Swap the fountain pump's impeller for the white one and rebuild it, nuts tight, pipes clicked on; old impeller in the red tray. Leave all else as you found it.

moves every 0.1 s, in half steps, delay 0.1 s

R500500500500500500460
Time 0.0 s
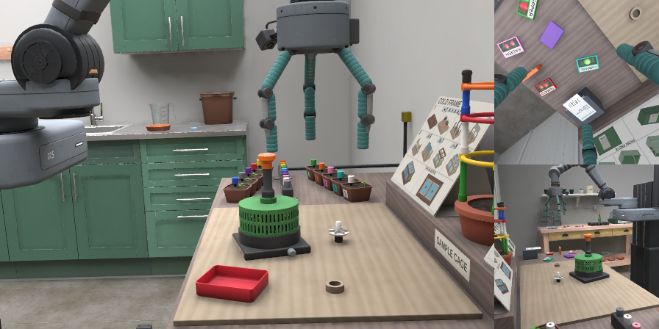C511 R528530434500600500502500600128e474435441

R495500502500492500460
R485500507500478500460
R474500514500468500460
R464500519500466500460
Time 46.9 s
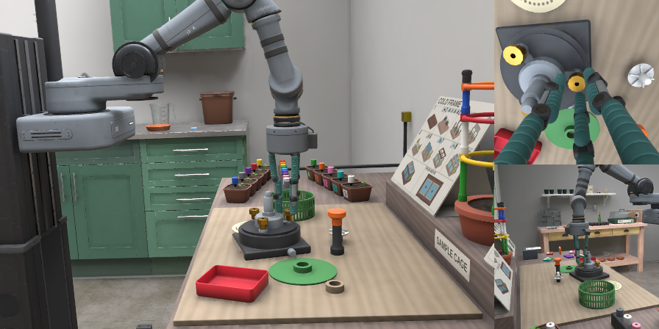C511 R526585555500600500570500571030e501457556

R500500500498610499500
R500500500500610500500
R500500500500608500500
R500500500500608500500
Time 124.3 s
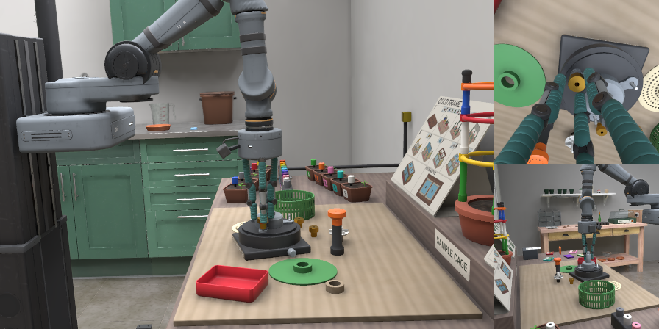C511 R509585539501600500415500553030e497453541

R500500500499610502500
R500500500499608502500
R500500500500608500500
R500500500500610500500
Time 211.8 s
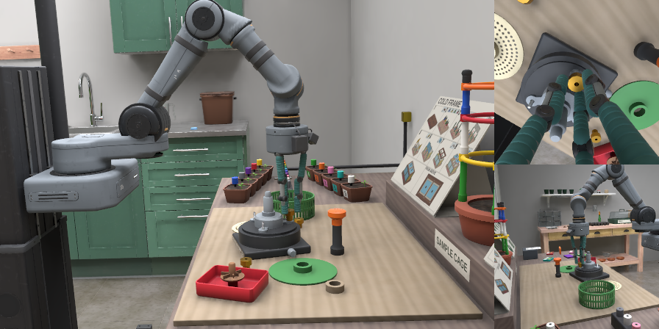C511 R526585555500600499598500481024e482472560

R500500500500604500500
R500500500500602500500
R500500500500602500500
R500500500500596500510
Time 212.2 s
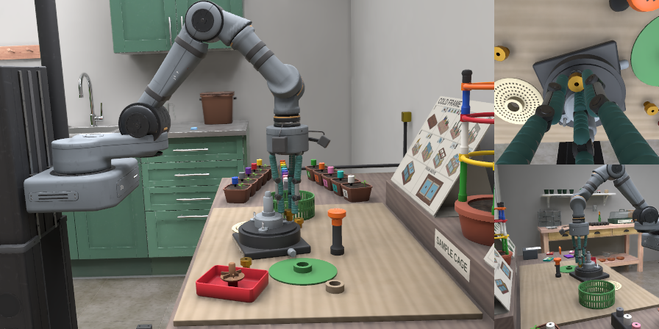C511 R526585555500600500556500417024e481473562

R500500500500560500506
R500500500500522500500
hold
R500500500500492500500
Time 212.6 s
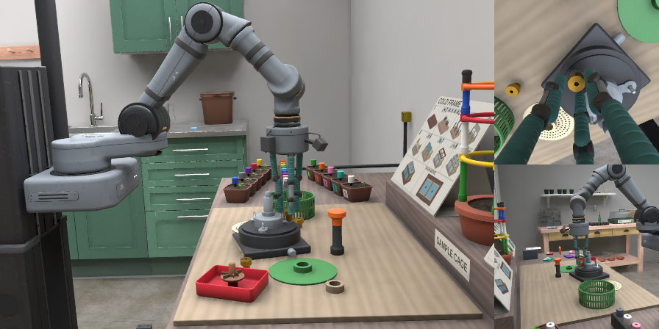C511 R526585555500600500513500401030e481474563

R500500500500454500500
R500500500500414500500
R501500498500396500500
R500500500500392500500
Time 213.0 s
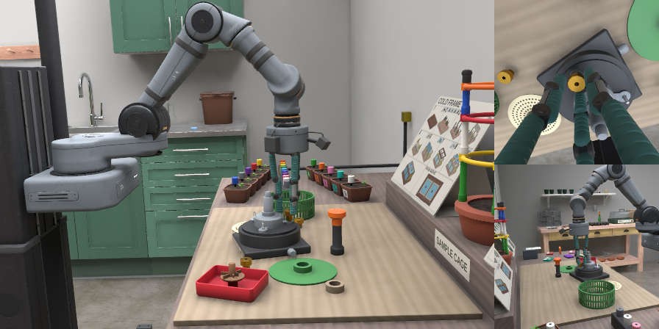C511 R526585555500600499544500410030e481473563

R500500500500392500500
R500500500500392500500
R500500500502394501500
R500500500502394501500
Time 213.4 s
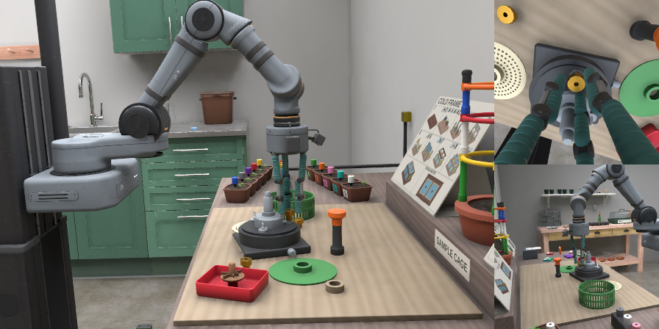C511 R526585555500600499596500471030e482473561

R500500500500394500500
R500498500500392500500
R500498500500394500500
R500500500502394501500
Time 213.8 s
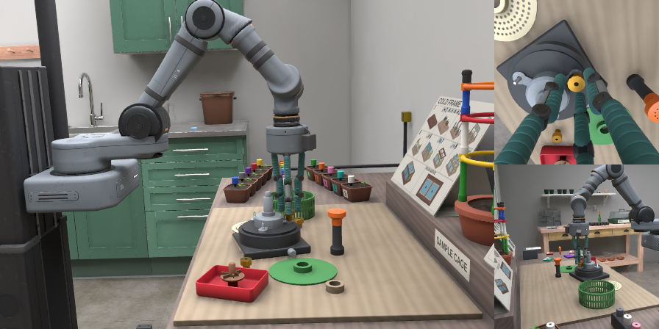C511 R526585555500600499587500549030e482472559

R500502500502394501500
R500500500500394500500
R498500499500392500500
R500500500500392500500
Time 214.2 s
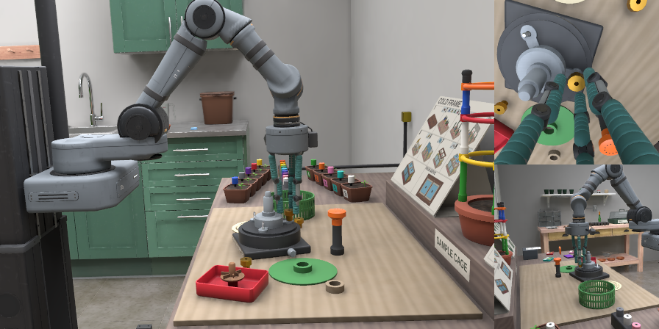C511 R526585555501600500525500597030e481472556

R500500500500392500500
R500500500500392500500
R500500500500394500500
R500500500500394500500
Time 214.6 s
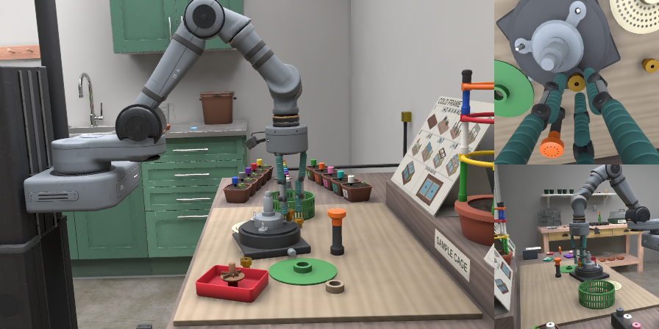C511 R526585555501600500447501585030e481472554

R500500500499394502500
R500500500499392502500
R500500500500392500500
R500498500500394500500
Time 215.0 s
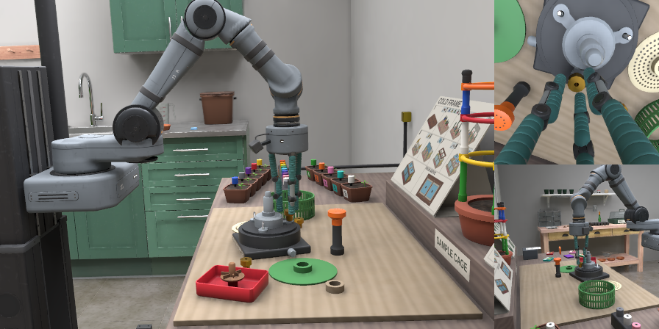C511 R526585555500600500402500520030e481473552

R500498500500394500500
R500500500500392500500
R500500500500392500500
R500500500500398500500
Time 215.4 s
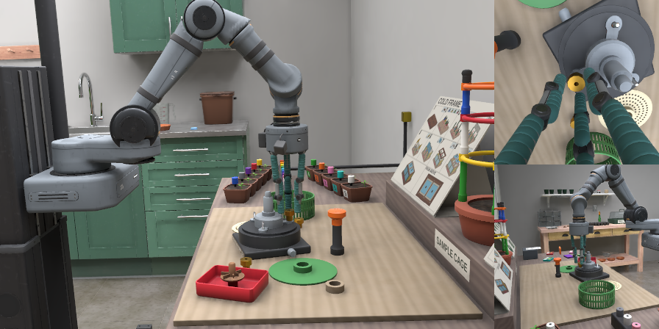C511 R526585555500600500418500443030e481473550

R500500500500422500500
R500500500500450500490
R500502500500478500500
R500502500500494500500
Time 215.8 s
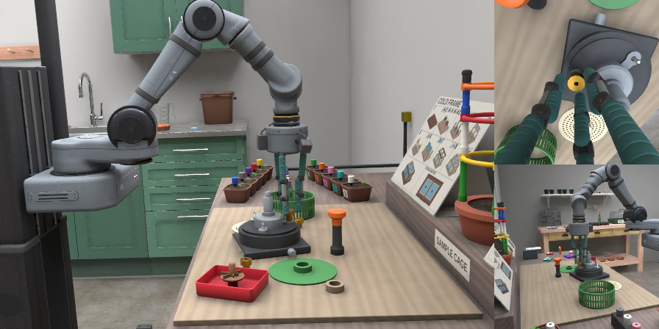C511 R526585555500600500464500407029e480474549

hold
hold
R500502500500500500494
hold
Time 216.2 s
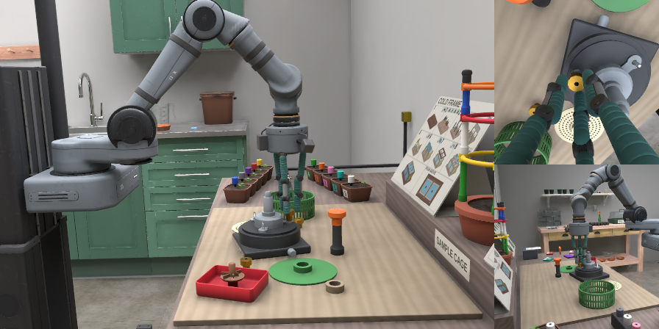C511 R526585555500600500467500406024e480474549

hold
R500502500500546500500
R500502500502592501500
R500502500502610501500
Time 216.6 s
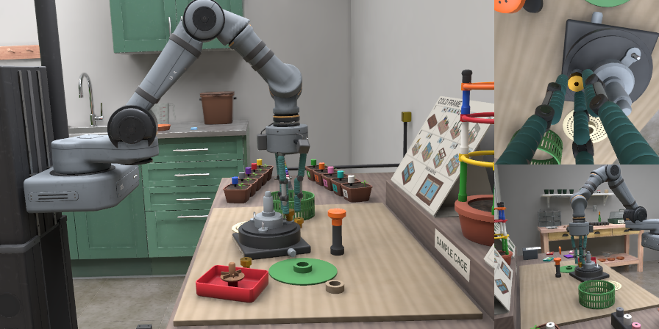C511 R526585555500600500446500416024e481473549

R500502500500612500500
R500502500500610500500
R500502500502610501500
R500502500502610501500
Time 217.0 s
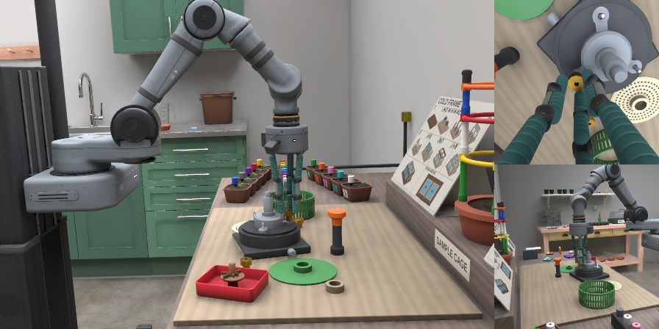C511 R526585555501600500401501483024e481473550

R500502500500610500500
R500502500500612500500
R500502500502612501500
R500502500502610501500
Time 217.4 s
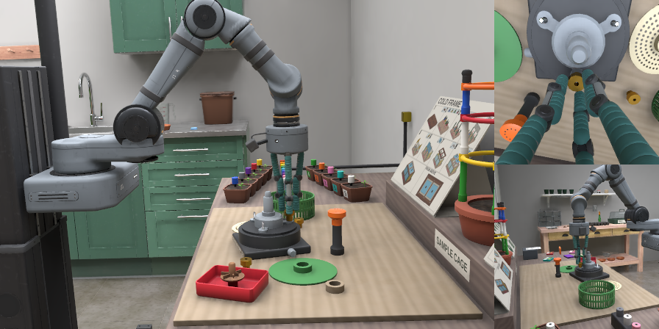C511 R526585555501600500421501562024e481472552

R500502500500610500500
R500502500500610500500
R500502500500610500500
R500502500500610500500
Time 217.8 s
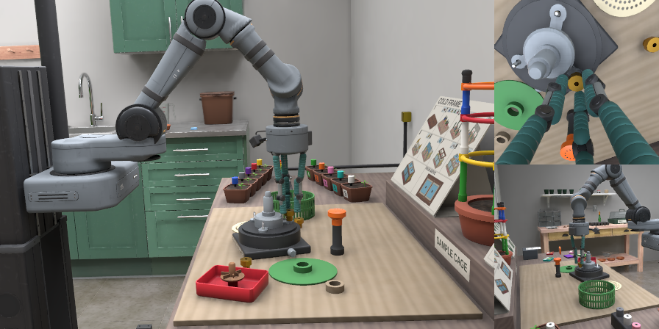C511 R526585555500600500492500600024e482472554

R500502500500610500500
R500502500500610500500
R500502500500610500500
R500502500500610500500
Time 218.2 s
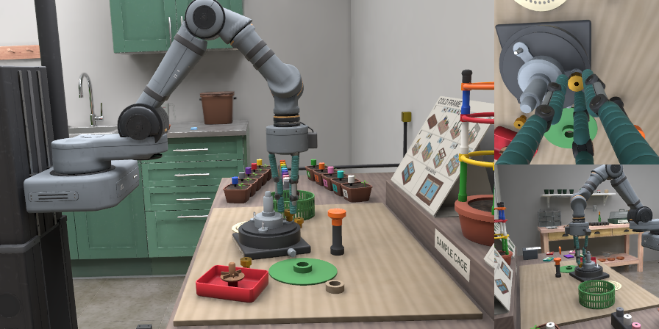C511 R526585555500600500568500573024e482472557

R500502500500610500500
R500502500500610500500
R500502500500610500500
R500502500500612500500
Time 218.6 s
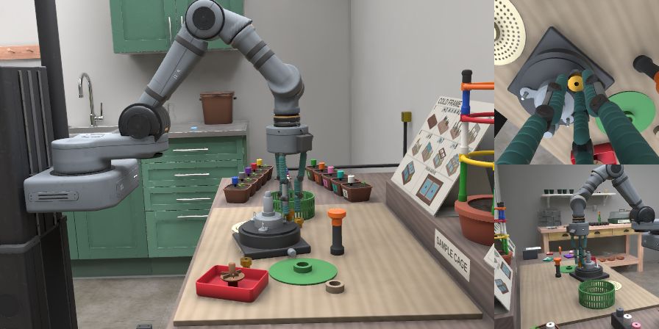C511 R526585555500600500600500499024e482472559

R500502500500610500500
R500502500500610500500
R500502500500610500500
R500502500500610500500
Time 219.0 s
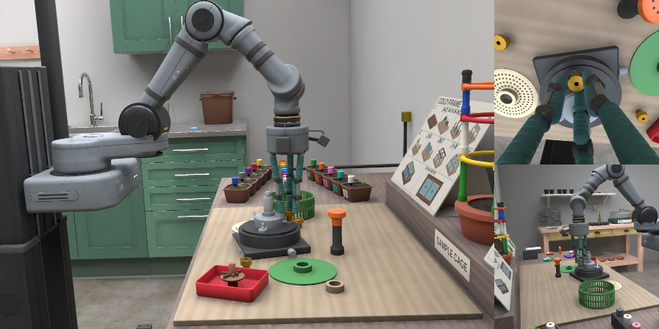C511 R526585555500600500566500425024e482473561

R500502500500602500510
R500502500500564500506
R500500500500522500500
hold
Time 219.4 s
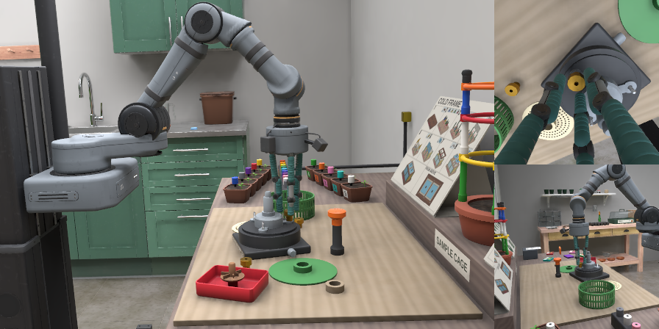C511 R526585555500600500513500401030e481474563

R500500500500492500500
R500500500500456500500
R502500501500418500500
R503500499500402500500
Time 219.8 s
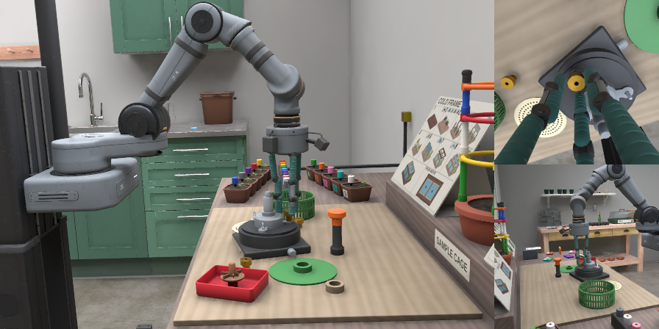C511 R526585555500600500534500406030e481474563

R500500500500398500500
R498500499501396498500
R500500500501396498500
R500500500500398500500
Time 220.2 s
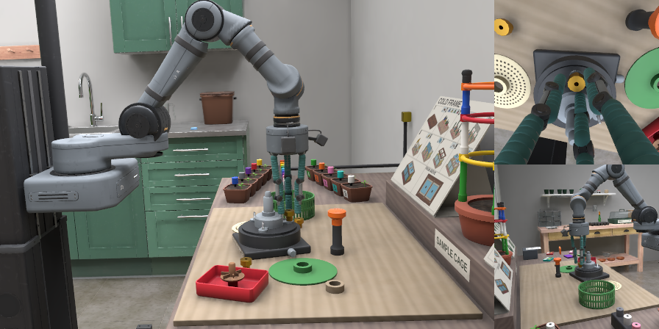C511 R526585555500600500590500456030e481473561

R500500500500398500500
R500500500500398500500
R500498500500398500500
R500500500500398500500
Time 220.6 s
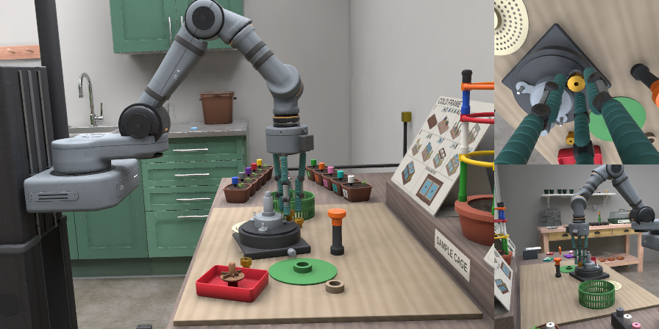C511 R526585555501600499595500532030e481472559

R500500500500398500500
R500500500500398500500
R500500500500396500500
R500500500499396502500
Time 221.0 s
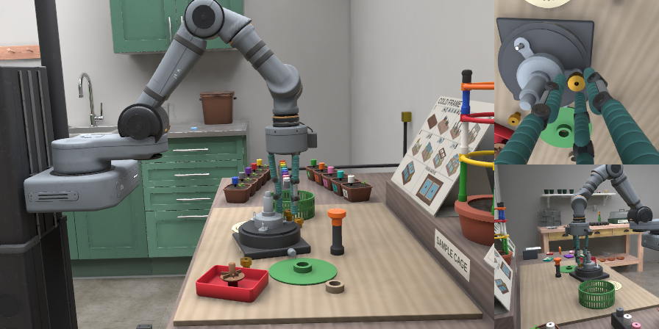C511 R526585555501600500546500589030e481472557

R500500500499398502500
R500500500500398500500
R500500500502398501500
R500500500502398501500
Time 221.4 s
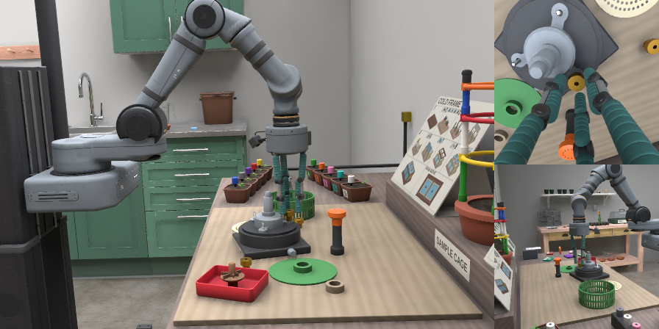C511 R526585555501600500470501595030e481472555

R500500500500398500500
R500500500500398500500
R500500500500402500500
R500500500500424500500
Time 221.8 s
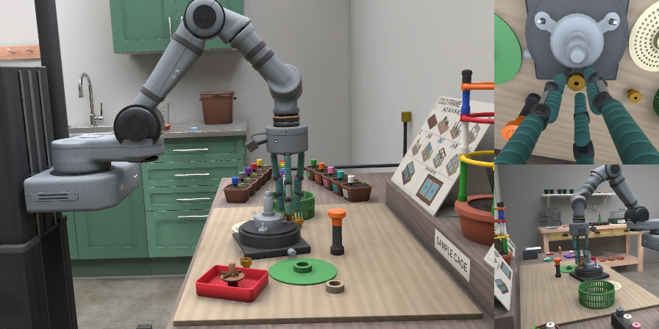C511 R526585555501600500412500548030e481472552

R500500500500452500486
R500500500500478500500
R500502500500494500500
hold
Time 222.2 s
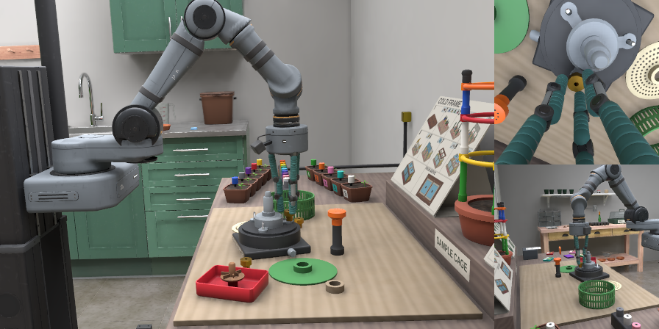C511 R526585555500600500402500518025e481472551

hold
hold
R500502500500500500490
hold
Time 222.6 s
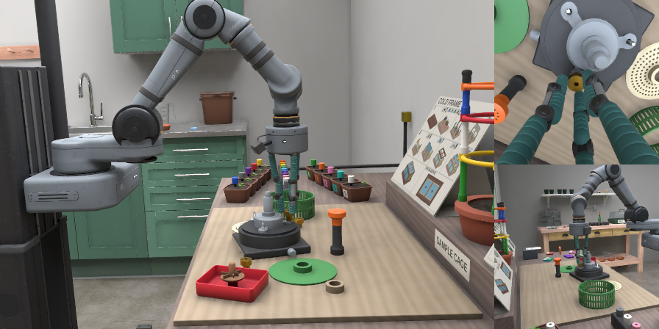C511 R526585555501600500402500518024e481472551

hold
R500502500500546500500
R500502500500590500500
R500502500500606500500
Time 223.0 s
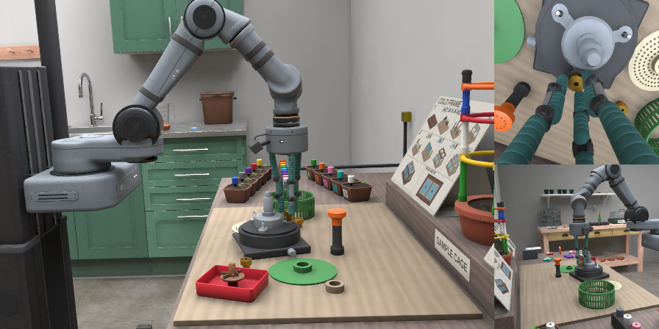C511 R526585555501600500408501540024e481472552

R500502500500608500500
R500502500500608500500
R500500500500606500500
R501500498500586500500
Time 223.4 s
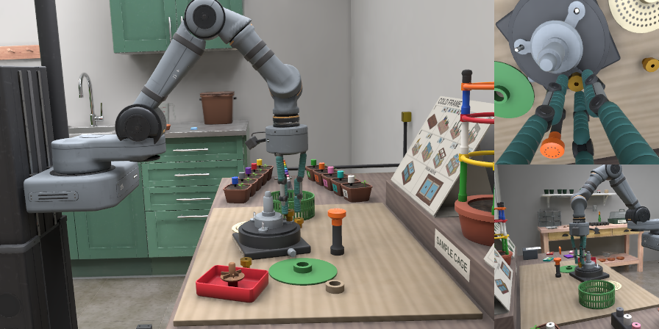C511 R526585555501600500466501594024e481472554

R501500498500566500500
R500500500500556500500
R500500500500554500500
R500500500500554500500
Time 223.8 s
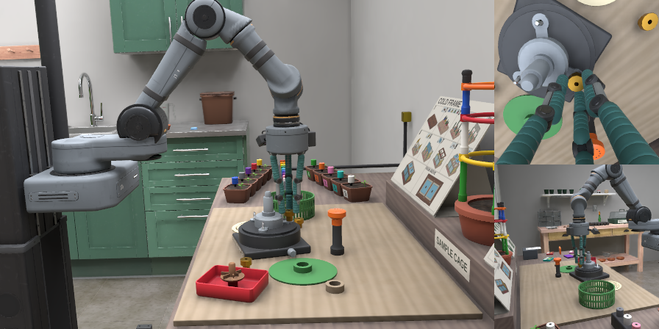C511 R526585555500600500515500599024e482472556

R500500500500554500500
R500500500500554500500
R500500500501552498500
R500500500501540498500
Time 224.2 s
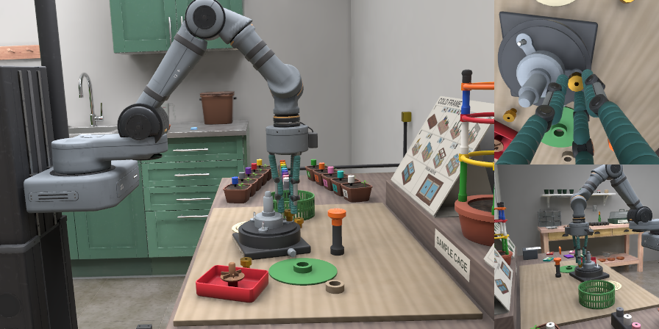C511 R526585555500600499552500585024e482472557

R500500500499482502500
hold
hold
hold
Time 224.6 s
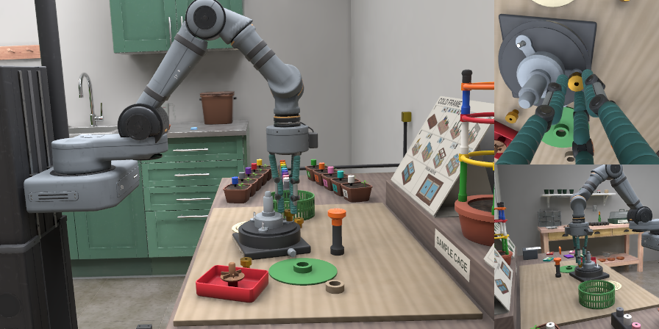C511 R526585555500600499550501586024e482472557

hold
R500500500500496500510
R500500500500496500507
hold
hold
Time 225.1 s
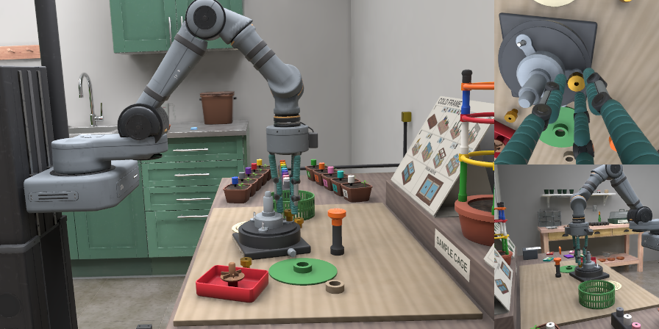C511 R526585555500600499549501587031e482472557

R500492500
R499478502
R503472510501504498500
R506478525501510498500
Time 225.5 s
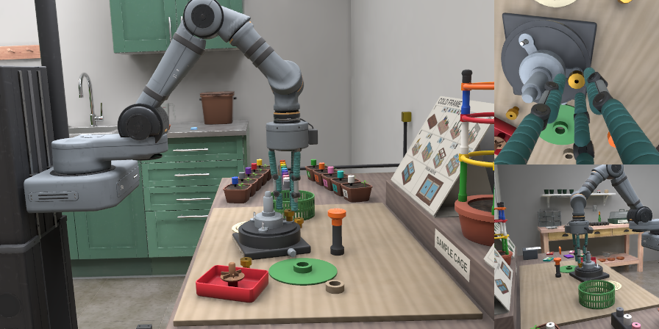C511 R526582555500600499549501587031e481471557

R511492546500514500500
R517508570500514500500
R520522586500514500503
R523530591500516500500
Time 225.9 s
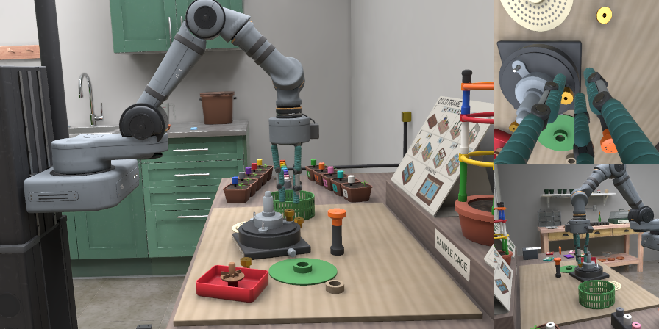C511 R529581567501600500557500582031e481472563

R522540587500516500500
R519548577501514498500
R515550559503510499500
R509546535503506499500
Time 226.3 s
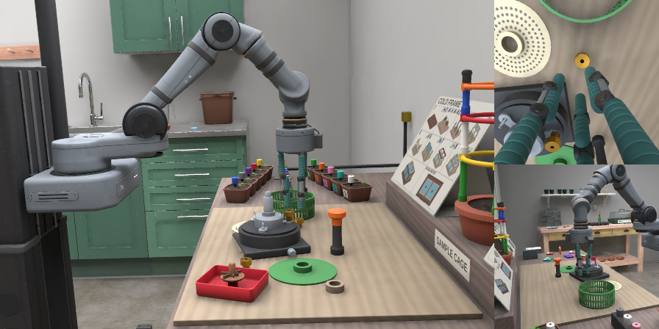C511 R533591585500600499566501575034e488478575

R505532515
R503514503
hold
hold
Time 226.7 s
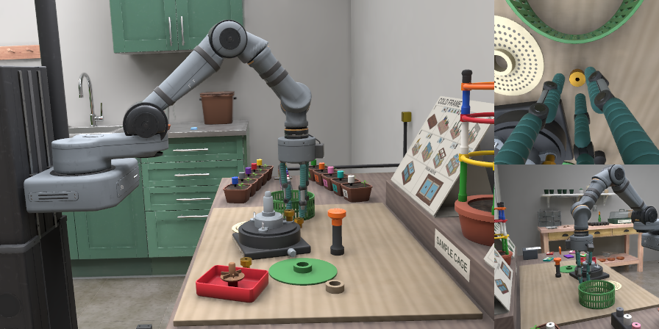C511 R534596588500600500567500574034e492483579

hold
hold
R500514500500496500500
R502528501500494500500
R502532501500494500500
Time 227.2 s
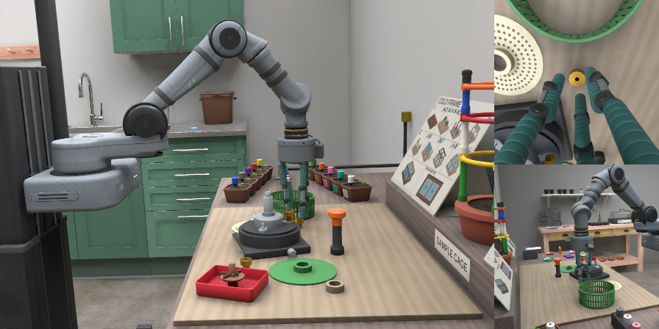C511 R534597588501600500566499575034e492483579

R502526501500494500486
R499516502
R500508500500498500500
R500502500
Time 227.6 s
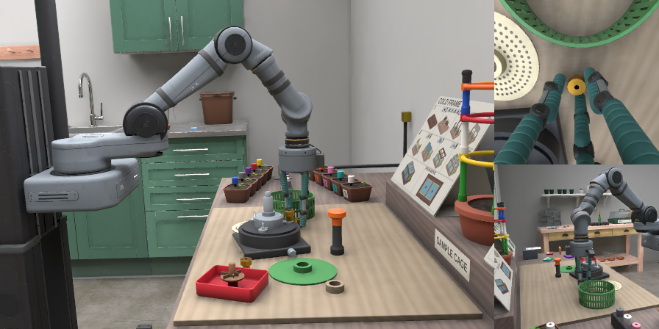C511 R535603588500600500564500577029e495486579

hold
hold
R500500500500500500495
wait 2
R498484499500484500500
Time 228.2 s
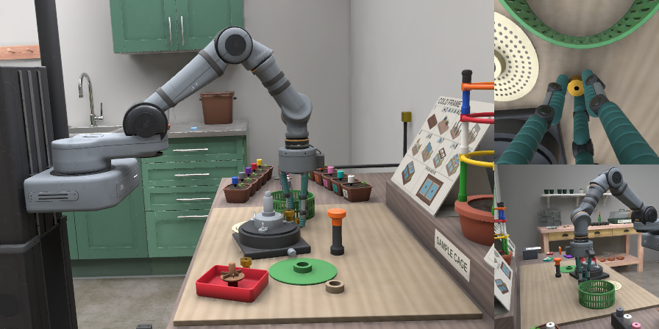C511 R535603588500600500563500578024e495487579

R497468497500468500500
R487454489500462500500
R476446479500460500500
R462444465500460500500
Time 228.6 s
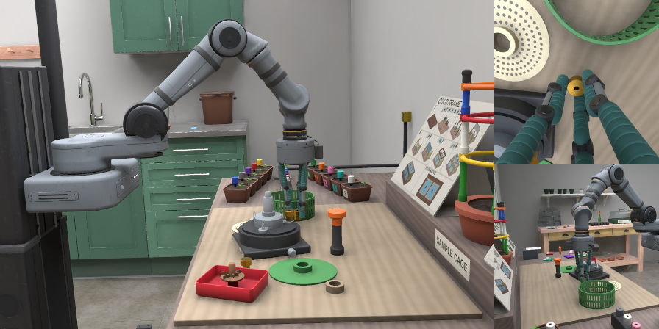C511 R533596586501600500544499590024e491482578

R452448457499462502500
R445456451499462502500
R444462450499462502500
R442466448499462502500
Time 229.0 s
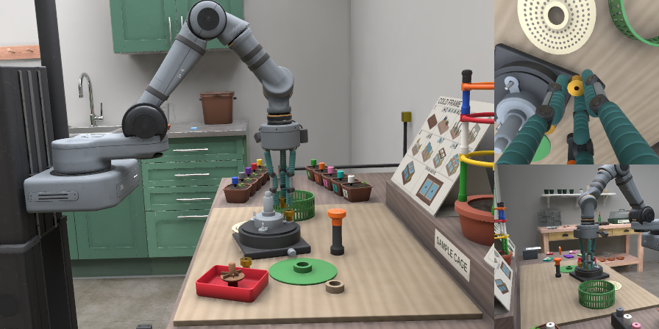C511 R522585577502600500515499599024e480472570

R440470447499462502500
R440476449499462502500
R445482453499462504500
R460490464499462504500
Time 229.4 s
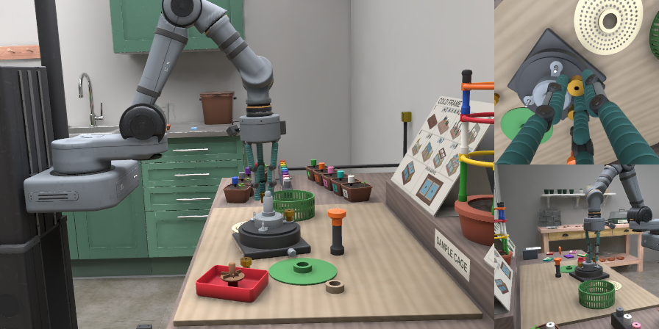C511 R509579566502600501486500599024e467464561

R475498476499458502500
R488502487499434502500
R495502496499414502500
R500500500500440500500
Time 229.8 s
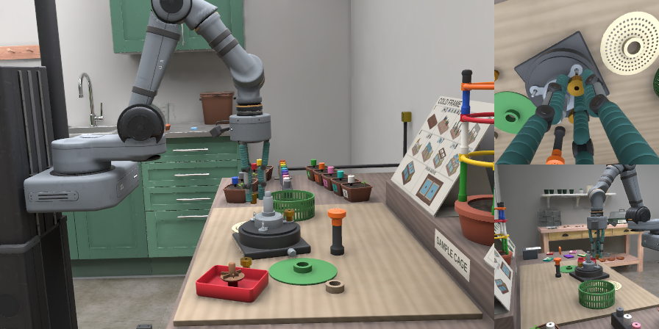C511 R504578561500600500446500584024e462463556

R500500500500480500500
hold
R500500500500500500500
hold
R500502500
R502512501
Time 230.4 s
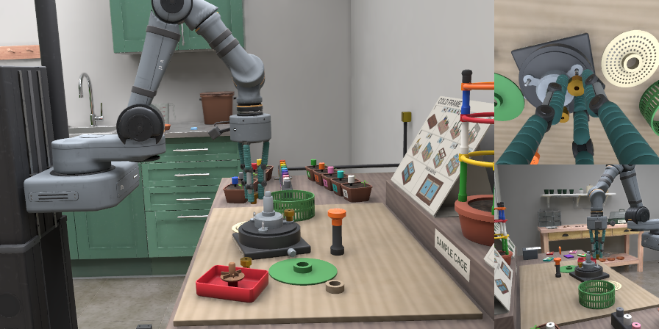C511 R504578561500600500432500573024e463463555

R502524501
R502528501
R500526500
R500514500
